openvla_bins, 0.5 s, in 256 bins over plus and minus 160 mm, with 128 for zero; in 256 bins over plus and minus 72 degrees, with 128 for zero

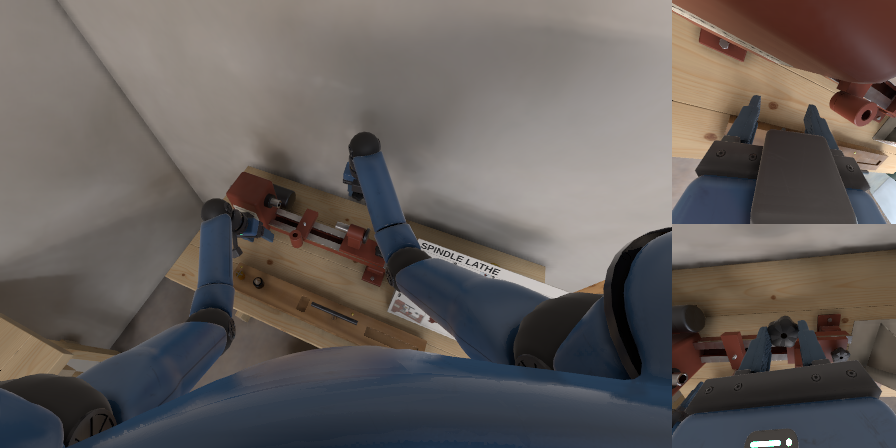R 73 -100 900, 1 40 92, 96 25 -12, 39. L -252 45 943, 28 34 90, 96 -1 -30, 64. Base. Camera 1718, 0 -50 -86

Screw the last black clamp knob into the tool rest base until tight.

33 148 126 121 115 104 0 128 128 128 128 128 128 173 128 128 128
